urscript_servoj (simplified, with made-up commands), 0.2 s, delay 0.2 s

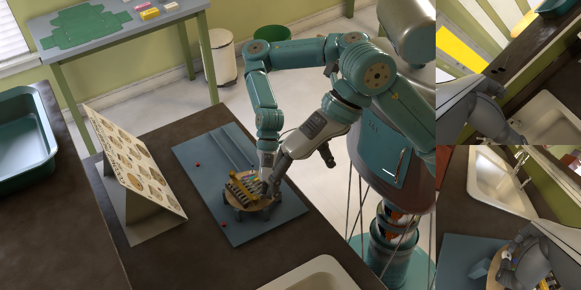R joints 86 47 -93 118 60 -49 30, 452 -95 75, 4 2 -100, 64 76 4, 6, tips 18 32 106, 18 61 108, 6 45 62. L joints 127 20 -57 45 64 -108 20, 564 240 525, 0 0 -100, -100 0 0, 96, tips 15 12 123, 21 -106 124, 4 -106 125. Torso joints 353. Base. Camera 876 701 1137, -25 -69 -68, -89 44 -13
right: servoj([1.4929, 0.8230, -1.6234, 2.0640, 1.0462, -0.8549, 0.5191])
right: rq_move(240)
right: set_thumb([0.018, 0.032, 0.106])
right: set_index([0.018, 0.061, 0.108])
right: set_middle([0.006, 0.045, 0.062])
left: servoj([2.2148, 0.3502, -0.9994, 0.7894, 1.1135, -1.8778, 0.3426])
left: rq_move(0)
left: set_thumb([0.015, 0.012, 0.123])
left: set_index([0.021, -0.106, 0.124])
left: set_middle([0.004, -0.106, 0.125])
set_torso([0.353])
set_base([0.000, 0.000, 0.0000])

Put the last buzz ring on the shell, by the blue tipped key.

right: servoj([1.4725, 0.8204, -1.6290, 2.0559, 1.0221, -0.8417, 0.5221])
right: rq_move(255)
right: set_thumb([0.018, 0.037, 0.104])
right: set_index([0.019, 0.054, 0.105])
set_base([0.000, 0.000, 0.0001])
